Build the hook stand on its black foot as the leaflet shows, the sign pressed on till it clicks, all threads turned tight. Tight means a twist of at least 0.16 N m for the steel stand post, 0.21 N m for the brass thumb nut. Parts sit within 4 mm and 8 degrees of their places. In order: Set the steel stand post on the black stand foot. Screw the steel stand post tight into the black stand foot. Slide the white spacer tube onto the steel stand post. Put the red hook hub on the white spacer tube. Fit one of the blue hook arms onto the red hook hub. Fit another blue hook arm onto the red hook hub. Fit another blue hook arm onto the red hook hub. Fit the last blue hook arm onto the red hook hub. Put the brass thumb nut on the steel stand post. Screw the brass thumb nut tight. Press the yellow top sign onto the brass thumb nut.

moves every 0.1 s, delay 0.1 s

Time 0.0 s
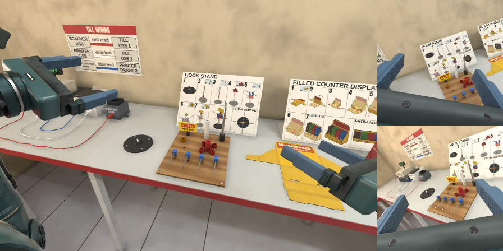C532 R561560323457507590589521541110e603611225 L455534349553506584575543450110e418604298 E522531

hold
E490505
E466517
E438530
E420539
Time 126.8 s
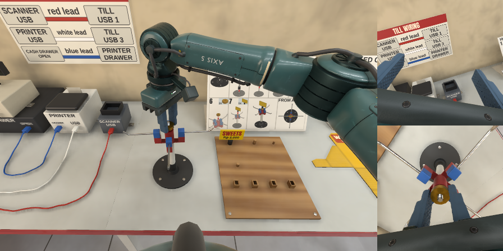C543 R490588342499600499444498417027e559541312 L414530323518506598588544481110e398600261 E500542

hold
R499500499499504500500
R499500499499522500500
R499500499500541500500
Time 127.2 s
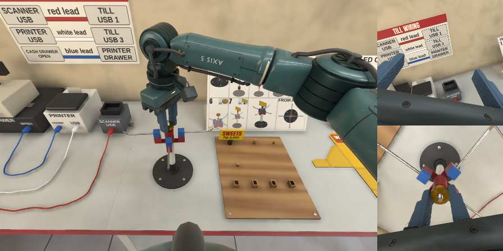C543 R490588342499600499434498425027e559541312 L414530323518506598588544481110e398600261 E500542

R499500499500551500500
R499500500500552499500
R500500500500553499500
R500500500500554500500
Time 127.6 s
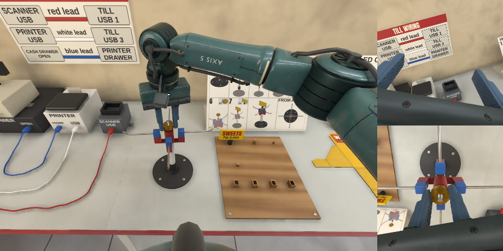C543 R489588342499600498400499492027e558541312 L414530323518506598588544481110e398600261 E500542

R500500500500553499500
R500500500500553499500
R500500499500553499500
R500500499500553499500
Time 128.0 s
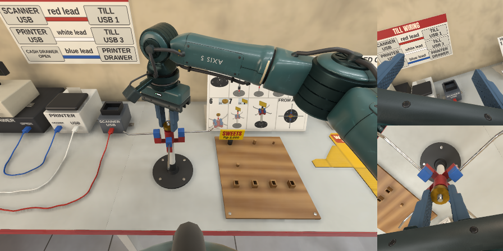C543 R489589342498600498424500565027e559541312 L414530323518506598588543481110e398600261 E500542

R500500499500553499500
R500500499500553499500
R500500499500553499500
R501500499500553499500
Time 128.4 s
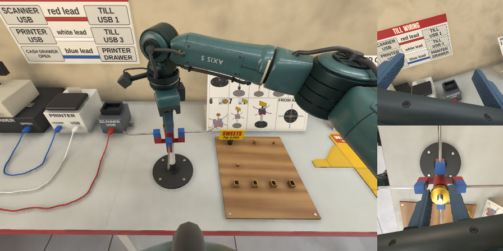C543 R489589342498600499483501599027e559541312 L414530323518506598588543481110e398600261 E500542

R501500499499552499500
R500500499499552499500
R500500499499553499500
R500500499499552499500
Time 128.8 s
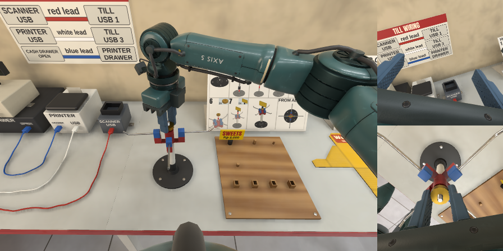C543 R489589342498600499565502576027e559540312 L414530323518506598588543481110e398600261 E500542

R500500498500553499500e499503500
R500500498500553499500
R500500498499552499500
R500500498499553499500
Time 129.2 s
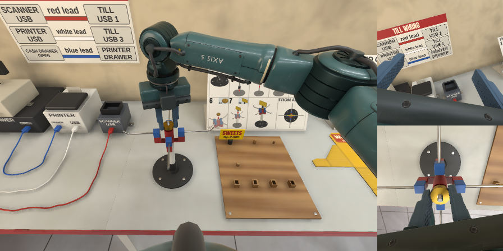C543 R489588342498600499600502507027e559540312 L414529323518507598588543481110e397599261 E500542

R500500498500553499500
R500500498500553499500
R500500498499552499500
R500500498499552499500
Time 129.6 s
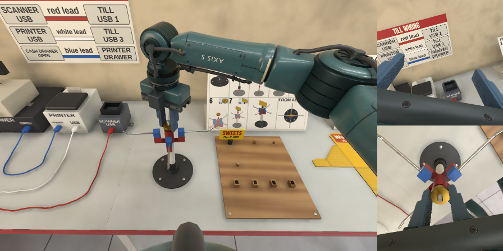C543 R490588342498600499576501435027e559540312 L414529323518507598588544481110e397599261 E500542

R499500498499553499500
R499500498499549499500
R499500498499531499500
R499500499499511499500
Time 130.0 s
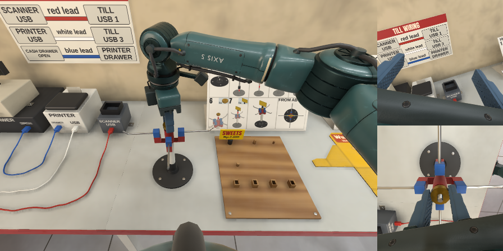C543 R490588342499600499520499402027e559539312 L414529323518506598588544481110e397599261 E500542

hold
hold
R499500499499499500510
hold
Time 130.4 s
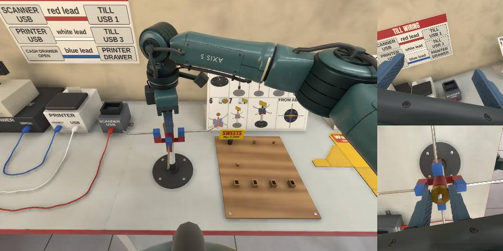C543 R490588342499600499518499402027e559539312 L414529323518506598588544481110e397599261 E500542

hold
hold
R500500500500488500500
R500500500500468500500
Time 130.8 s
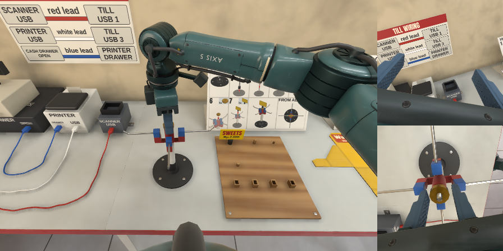C543 R489588342499600498526498403037e558539312 L414529323518506598588543481110e397599261 E500542

R500500500500453500500
R500500500500448501500
R500500500500447501500
R501500500500448500500
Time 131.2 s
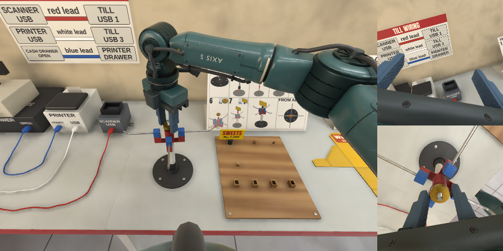C543 R489588342499600498584500446037e559540312 L414529323518506598588543481110e397599261 E500542

R500500500500448500500
R500500500499447500500
R500500500499447500500
R500500500500447501500
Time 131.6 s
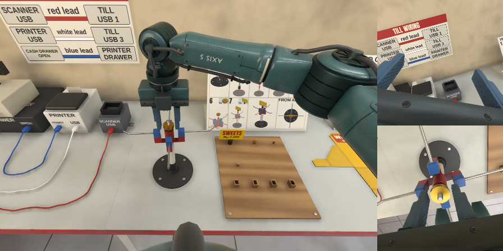C543 R489588342499600498598501521037e558540312 L414529323518506598588543481110e397599261 E500542

R500500500500447501500
R500500500500448500500
R500500500500448500500
R500500500500447501500
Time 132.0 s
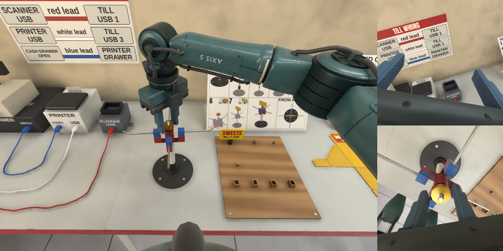C543 R489588342499600498554502584037e558540312 L414529323518506598588543481110e398599261 E500542

R500500500499448501500
R500500500500448500500
R500500500500447500500
R500500500500447500500
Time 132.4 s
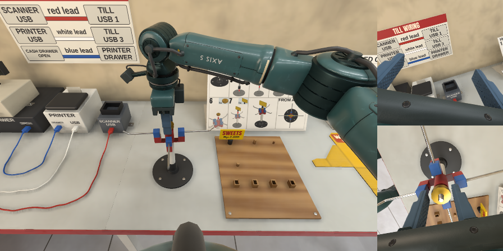C543 R489588342499600499489501599037e558541312 L414529323518506598588543481110e397599261 E500542

R500500500499447501500
R500500500499448501500
R500500500500447500500
R500500500500447500500
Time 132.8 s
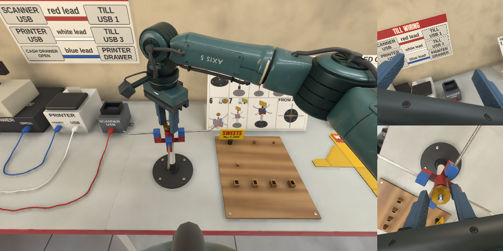C543 R489588342499600498422500562037e559541312 L414529323518506598588543481110e397599261 E500542

R500500500500448500500
R500500500499447501500
R500500500499447501500
R500500500500448500500
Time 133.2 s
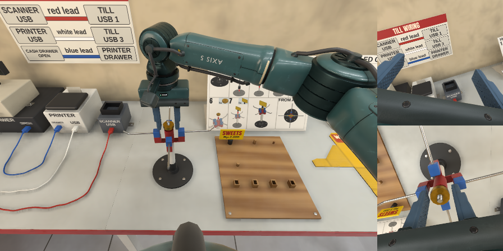C543 R489588342499600498402498479037e559541312 L414529323518506598588544481110e397599261 E500542

R500500500500448500500
R500500500500447500500
R500500500500459500500
R500500500500480500500
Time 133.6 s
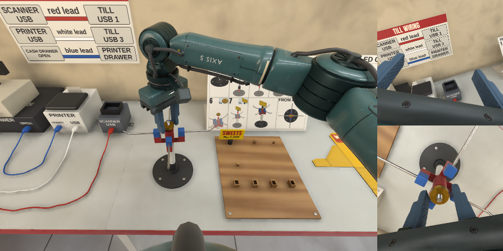C543 R489588342499600498440498420037e558541312 L414529323518506598588543481110e397599261 E500542

hold
hold
R500500500500501500463
hold
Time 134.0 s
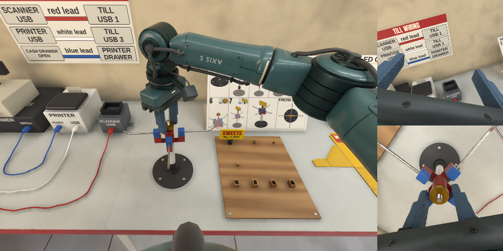C543 R489588342499600498444498417037e558541312 L414529323518506598588543481110e397599261 E500542

hold
hold
hold
hold
hold
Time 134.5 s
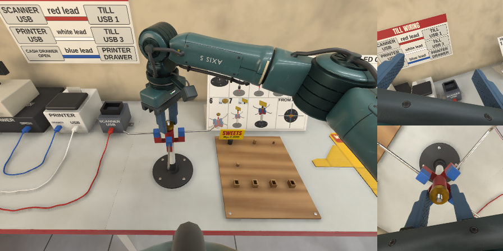C543 R490588342499600498444498417028e558541312 L414529323518506598588543481110e397599261 E500542

hold
R499500499500512500500
R499500499500534500500
R499500499500550500500
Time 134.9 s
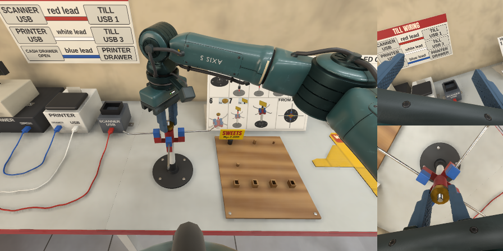C543 R490588342499600498426498432027e558541312 L414529323518506598588544481110e397599261 E500542

R499500499500555500500
R500500499500556500500
R500500499500557499500
R500500500500557499500
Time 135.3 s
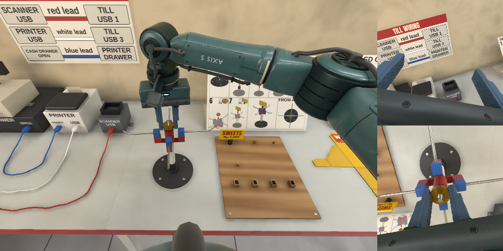C543 R489588342498600498400499508027e559541312 L414529323518506598588543481110e397599261 E500542

R500500499500556499500
R500500499500555499500
R500500499500555499500
R500500499500555498500
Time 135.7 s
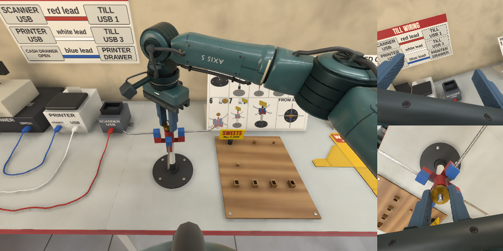C543 R489588342498600498430500572027e559541312 L414529323518506598588543481110e397599261 E500542

R500500499500556498500
R500500499500556499500
R500500499500556499500
R500500499500555499500
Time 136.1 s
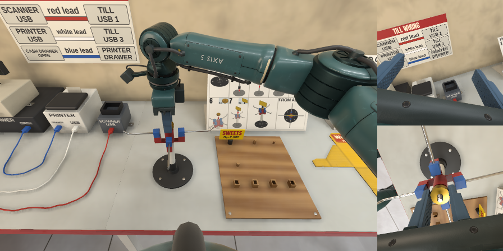C543 R489588342499600499517501599027e559540312 L414529323518506598588543481110e397599261 E500542

R500500499500556499500
R500500499500555499500
R500500499500556499500
R500500499500555499500e499502500
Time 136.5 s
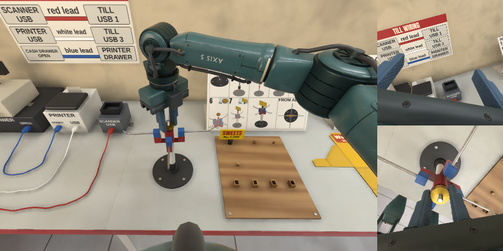C543 R489588342499600499584502554027e559540312 L414529323518506598588544481110e397599261 E500542

R500500498500555499500
R500500498500556499500
R500500498500556499500
R500500498499555499500
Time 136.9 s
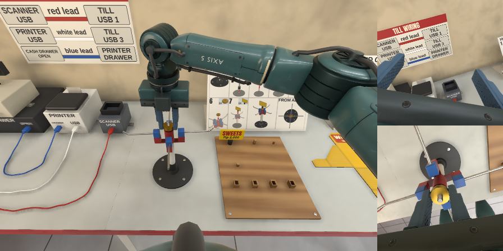C543 R489589342498600499599501485027e559540312 L414530323518506598588544481110e398599261 E500542

R500500498499555499500
R500500498499543499500
R500500498499521499500
hold
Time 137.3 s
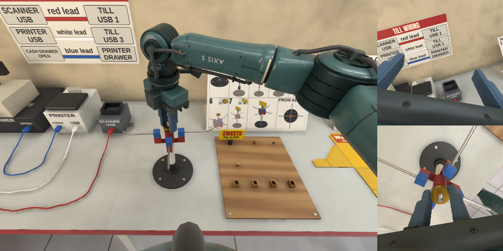C543 R490589342498600499567500426027e559540312 L414530323518507598588543481110e398599261 E500542

hold
R500500500500500500500
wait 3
R500500500500500500510
hold
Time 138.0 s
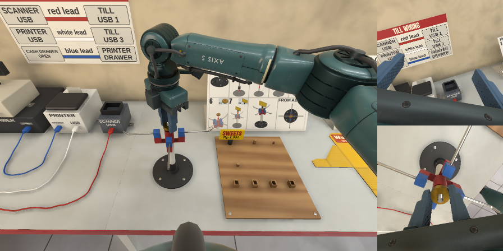C543 R490589342498600499565500424027e559540312 L414530323518506598588544481110e398599261 E500542

hold
R500500500
R500500500500498500500
R500500499499482499500
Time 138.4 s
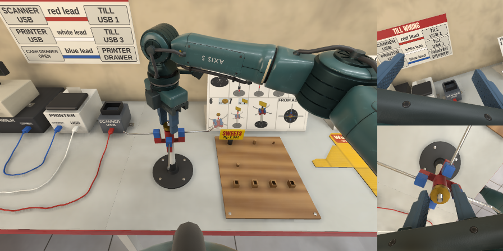C543 R490589342498600499565500424037e559540312 L414530323518506598588544481110e398599261 E500542

R500500499499461499500
R499500499500450500500
R500500500500448501500
R500500500500448501500
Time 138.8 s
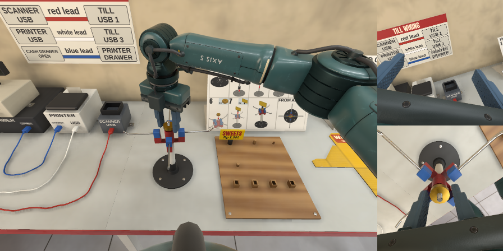C543 R489589342499600498596500471037e559540312 L414530323518506598588543481110e398599261 E500542

R500500500500447500500
R500500500500447500500
R500500500500447500500
R500500500499447501500
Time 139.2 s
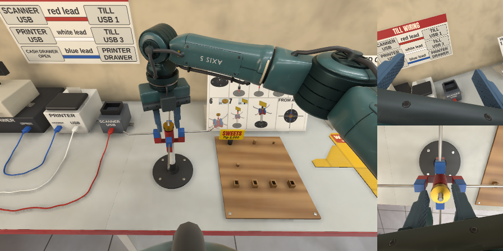C543 R489589342499600498588501548037e559540312 L414530323518506598588543481110e398599261 E500542

R500500500499448501500
R500500500500447500500
R500500500500447500500
R500500500500448501500
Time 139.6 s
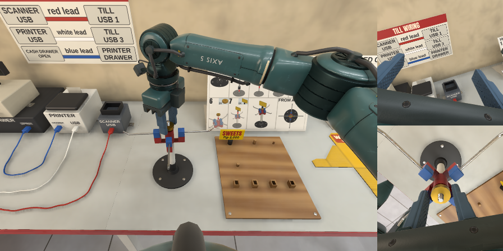C543 R489589342499600498528502596037e558541312 L414530323518506598588544481110e398599261 E500542

R500500500500448501500
R500500500500447500500
R500500500499447500500
R500500500499448500500
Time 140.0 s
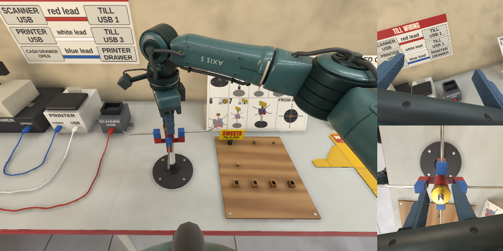C543 R489589342499600498452501588037e558541312 L414529323518506598588544481110e398599261 E500542

R500500500500447501500
R500500500500447501500
R500500500500448500500
R500500500500447500500
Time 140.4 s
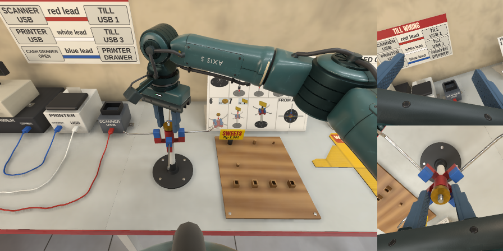C543 R490589342499600498404499528037e559541312 L414529323518506598588544481110e398599261 E500542

R500500500500448500500
R500500500499448500500
R500500500499449500500
R500500500500465500500
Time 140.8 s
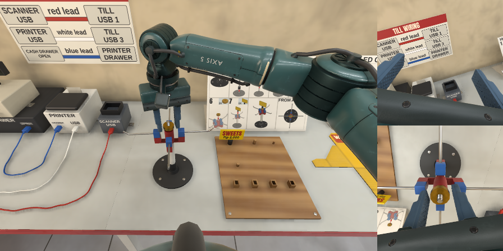C543 R489589342499600498412498452037e558541312 L414529323518506598588544481110e398599261 E500542

R500500500500486500500
hold
R500500500500500500463
hold
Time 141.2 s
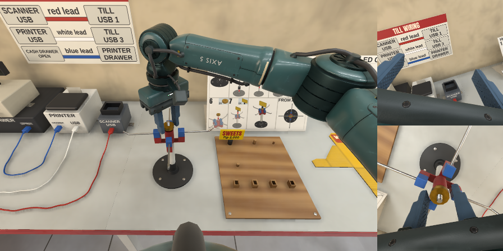C543 R489589342499600498425498434037e558541312 L414530323518506598588543481110e398599261 E500542

hold
hold
R499500500500501500500
R499500500500518500500
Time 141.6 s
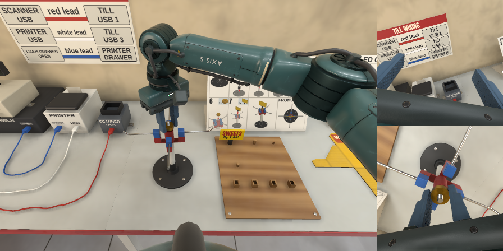C543 R490589342499600498424498435027e558541312 L414530323518506598588544481110e398599261 E500542

R499500500500540500500
R499500500500552500500
R500500500501554500500
R500500500501554500500
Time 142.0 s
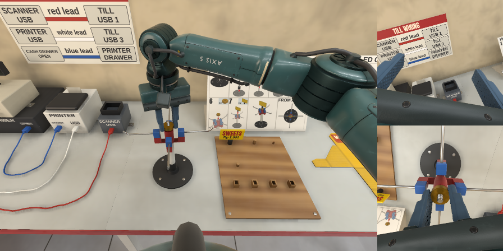C543 R489589342499600498401499487027e558541312 L414529323518506598588544481110e398599261 E500542

R500500500500554499500
R500500500500554499500
R500500500500554499500
R500500500500554499500
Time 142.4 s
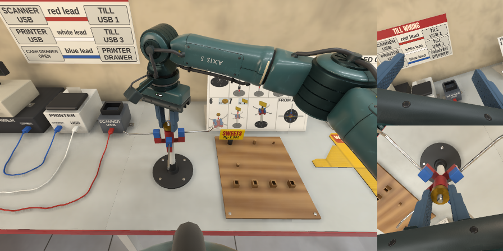C543 R489589342498600498422500563027e559541312 L414529323518506598588544481110e398599261 E500542

R501500499500554499500
R501500499500554498500
R501500499500554498500
R501500499500554499500
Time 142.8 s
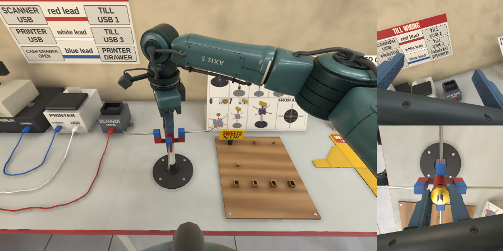C543 R489589342498600499491501600027e559541312 L414530323518506598588543481110e398599261 E500542

R501500499500554499500
R501500499499554499500e499503500
R501500499499555499500
R500500498499554499500
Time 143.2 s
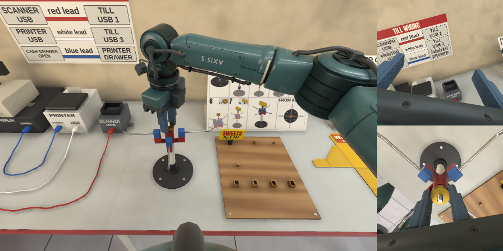C543 R489589342498600499566502575027e559541312 L414530323518506598588543481110e398599261 E500542

R500500498499553499500
R500500498499554499500
R500500498499554499500
R500500498499554499500
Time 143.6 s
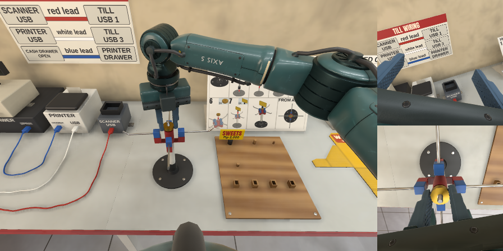C543 R489589342498600499599502515027e559541312 L414529323518507598588543481110e398599261 E500542

R500500498499554499500
R500500498499554499500
R500500498499553499500
R499500498499553499500
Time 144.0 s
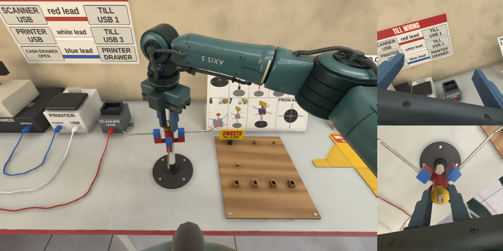C543 R490589342498600499573501431027e559540312 L414529323518506598588544481110e398599261 E500542

R499500498499552499500
R499500498499536499500
R499500498499515499500
hold
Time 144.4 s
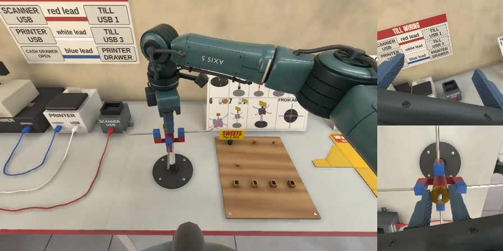C543 R490589342499600499519499402027e559540312 L414529323518506598588544481110e398599261 E500542

hold
R499500499499499500510
hold
hold
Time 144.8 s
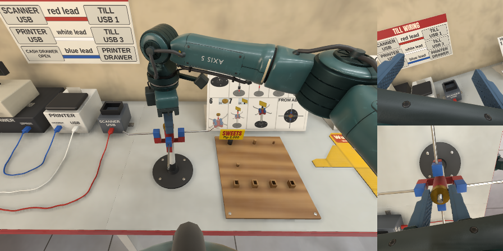C543 R490589342499600499519499402031e559540312 L414529323518506598588544481110e398599261 E500542

hold
R500500500500492500500
R500500500500472500500
R500500500500455500500
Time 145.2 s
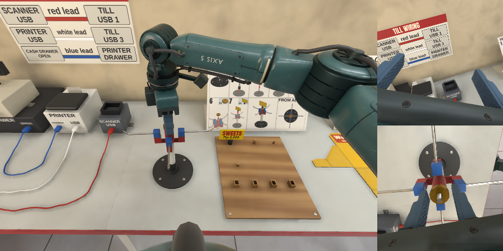C543 R489589342499600498523499403037e559540312 L414529323518506598588544481110e398599261 E500542

R500500500500449500500
R500500500500447500500
R500500500499447500500
R500500500499447500500
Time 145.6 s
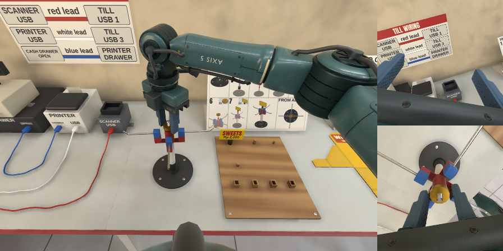C543 R489589342499600498587500450037e558540312 L414529323518506598588543481110e398599261 E500542

R500500500500447501500
R500500500500447501500
R500500500500448501500
R500500500500447500500
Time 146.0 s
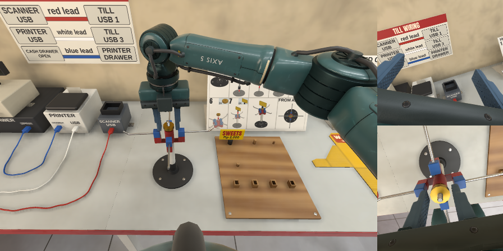C543 R489589342499600498596502527037e559541312 L414529323518506598588544481110e398599261 E500542

R500500500500448500500
R500500500500448500500
R500500500499447501500
R500500500499447501500
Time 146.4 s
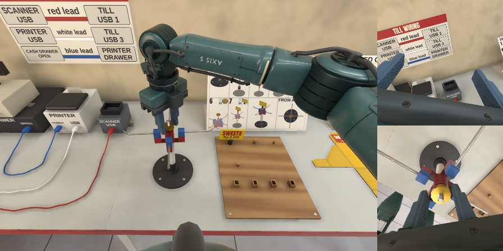C543 R489589342499600499549502587037e559541312 L414529323518506598588543481110e398599261 E500542

R500500500500448500500
R500500500500448500500
R500500500500447500500
R500500500499447501500
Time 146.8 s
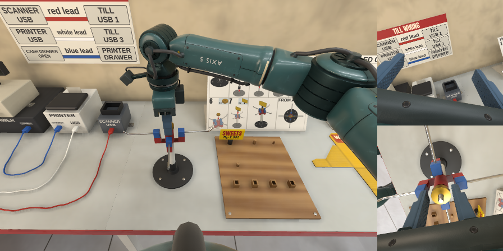C543 R489589342499600498473501596037e558541312 L414529323518506598588543481110e398599261 E500542

R500500500499448501500
R500500500500448500500
R500500500500447500500
R500500500500446500500
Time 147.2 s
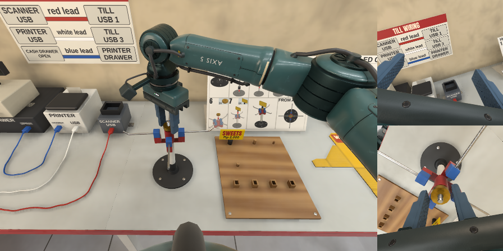C543 R489589342499600498413500550037e558541312 L414529323518506598588544481110e398599261 E500542

R500500500500447501500
R500500500500456501500
R500500500500476500500
hold
